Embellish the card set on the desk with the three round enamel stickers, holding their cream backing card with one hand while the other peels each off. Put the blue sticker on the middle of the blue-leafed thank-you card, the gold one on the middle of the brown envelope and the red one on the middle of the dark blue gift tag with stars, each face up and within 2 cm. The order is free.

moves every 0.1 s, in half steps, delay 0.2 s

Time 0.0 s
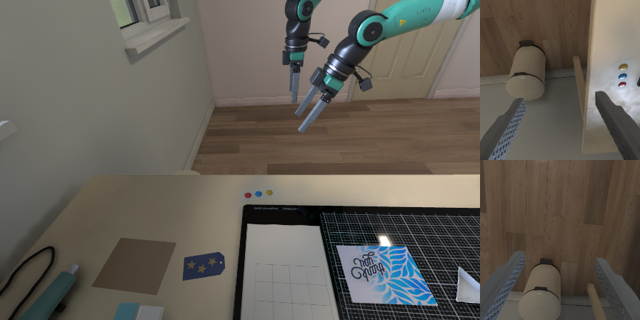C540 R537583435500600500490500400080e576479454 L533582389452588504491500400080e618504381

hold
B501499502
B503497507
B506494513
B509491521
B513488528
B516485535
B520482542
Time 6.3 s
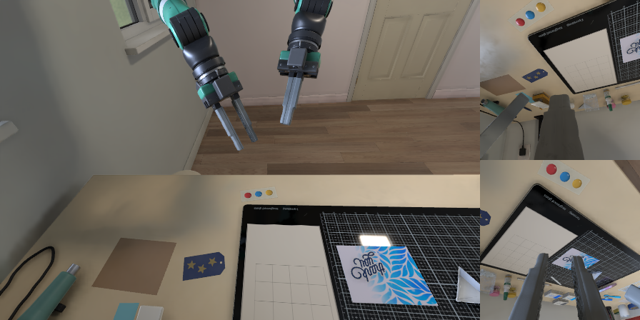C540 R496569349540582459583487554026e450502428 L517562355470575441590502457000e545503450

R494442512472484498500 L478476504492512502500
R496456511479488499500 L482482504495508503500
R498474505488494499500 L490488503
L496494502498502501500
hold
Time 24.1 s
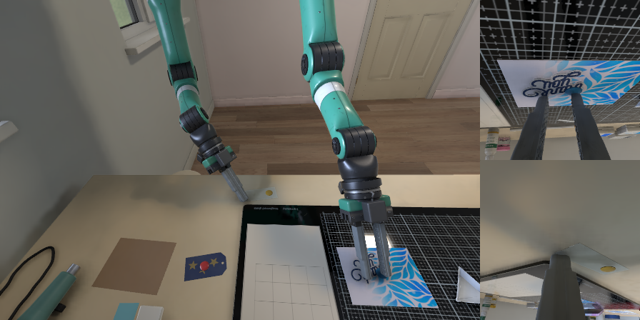C540 R492616348547573450573500568000e445559437 L553613296508573432599499511025e545545394

R521480512497500499500 L451466568496520500500
R527488518 L433476592496526500500
R528496517496500497500 L422488604496530500500
R522502514 L417494609496534500500
L417500609498536501500
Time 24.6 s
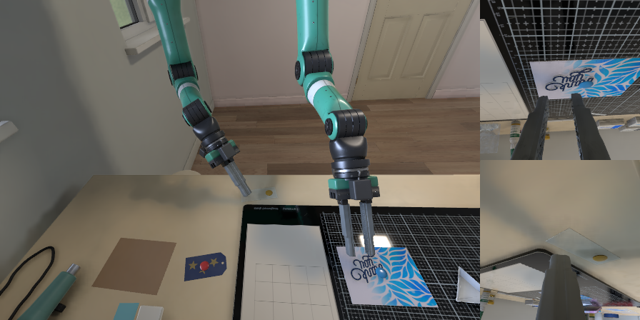C540 R495612350547573449573500568000e445559438 L546607306501572430600500501025e544553409

L415504610498538501500
L415508610498540501500
L415512610498542501500
L417516609498544501500
L422520604498544501500
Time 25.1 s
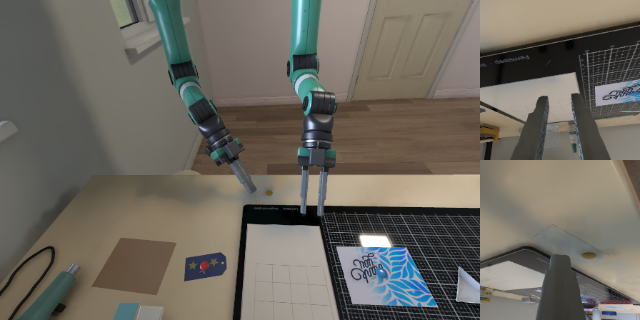C540 R497613352547572449573500568000e445559439 L528607330482571431597500475025e542559433

L433524590501540502500
L447526570503532501500
L468520540503520501500
hold
hold
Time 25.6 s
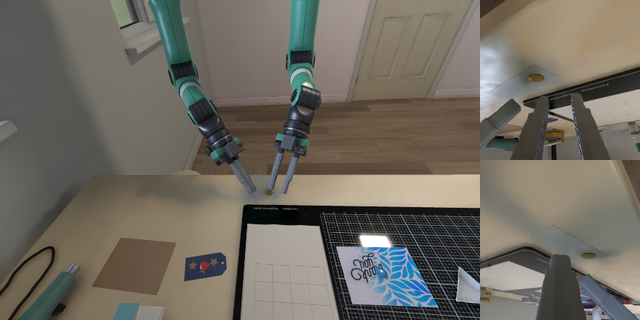C540 R497613352547572449573500568000e445559439 L512611351462570440585500447025e544558448

L500502500
hold
R498502501 L498502501
R489508501503500501500 L488506499503500496500
R480514501504500503500 L478512500506500495500
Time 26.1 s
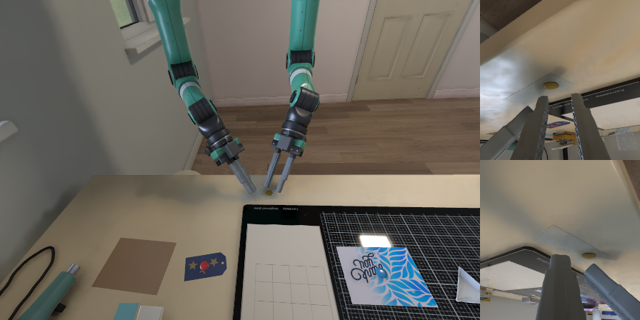C540 R497613352547572449573500568000e445559439 L510612353460571442583500444025e544558449

R479518499 L478516500
R488520499 L488518499
R496520500 L498516501
R500516500 L501514502
R500512500 L500508500
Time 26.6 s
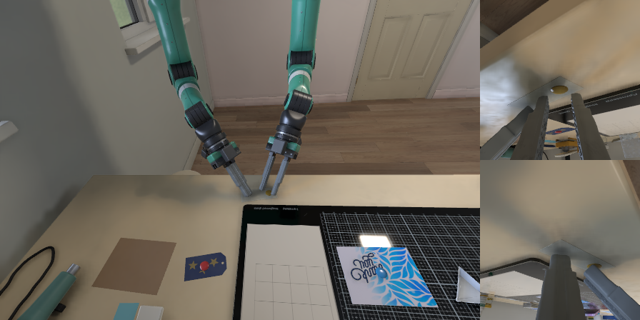C540 R494616352547573450573500568000e445559439 L507615353462573444583500444025e545559446

hold
hold
L500504500502500499488
hold
hold
hold
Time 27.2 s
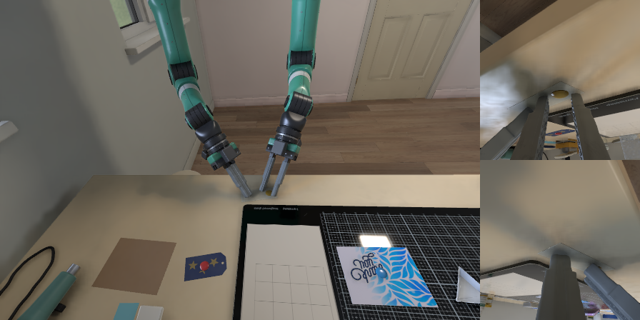C540 R494616352547572449573500568000e445559439 L507616353461573443583500444025e545559446

hold
L498504501500500500492
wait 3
L498498501
L498490501
L498474501499500503500
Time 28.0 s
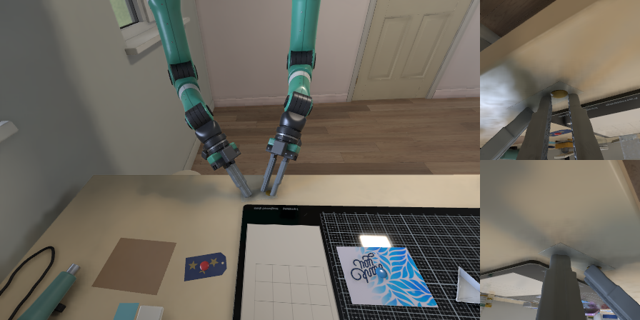C540 R494616352547572449573500568000e445559439 L507616353462573443583500444018e545559446

R500510500 L500460500495500504500
R500500500 L502454499490500507500
R498490501 L502456499488500508500
R491474504500506500500 L500468500
R482460509496514497540
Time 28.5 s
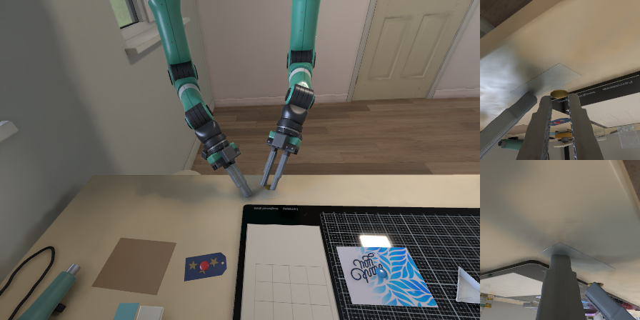C540 R494616352547573450573500568000e445559439 L507609353460570441583500444018e545558448

R468456517494524496540
R459458520493530495540
R455462522494534496540
R454468520496534495540
R464476517497530499539
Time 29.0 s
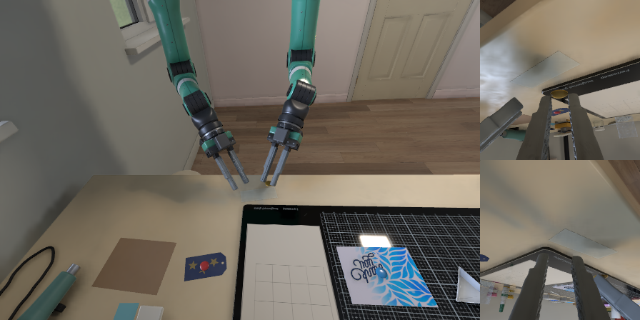C540 R489608355540570441582500557033e442559447 L507606354458568439583501444018e545558450

R473484513499522498500
R486492507500514500500
R492498502500506500500
hold
hold
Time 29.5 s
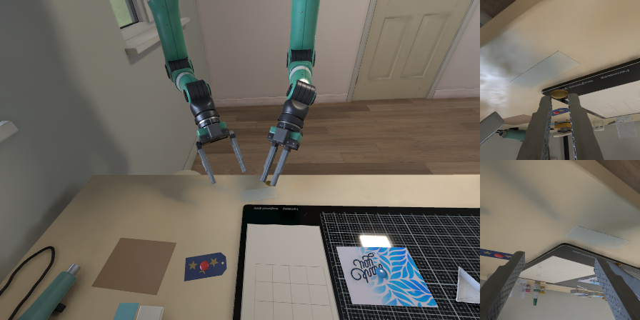C540 R482603358530569434591500541080e439558454 L507607353459568439583500444018e545558450

R500500500
B500499499
B500492489
B499480471
B499468454
B499463447
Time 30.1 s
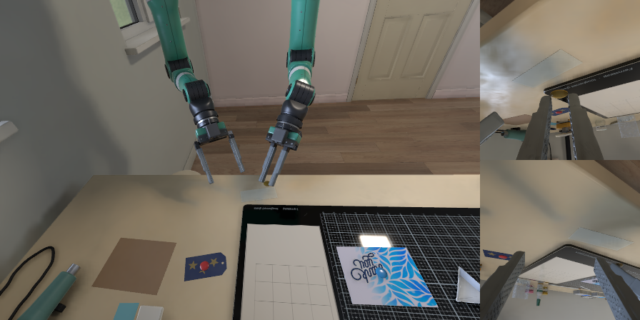C540 R479603358528569433592500539080e438558455 L505606353457568440582500442018e544558450

B500466451
B501476465
B501488482
B502489484
B504478470
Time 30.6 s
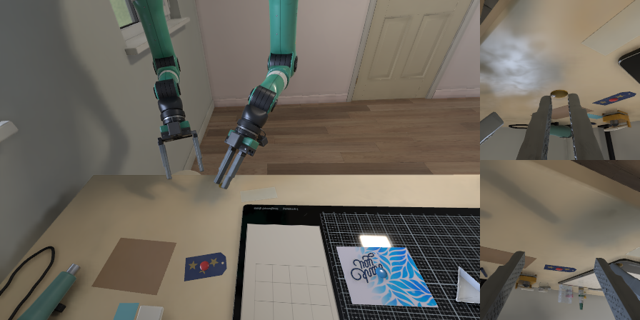C540 R450603363518569430597500525080e425558465 L474607354449568447572501431018e529558443

B506466454
L489500501498500501500 B506461449
B505467457
B503481475
hold
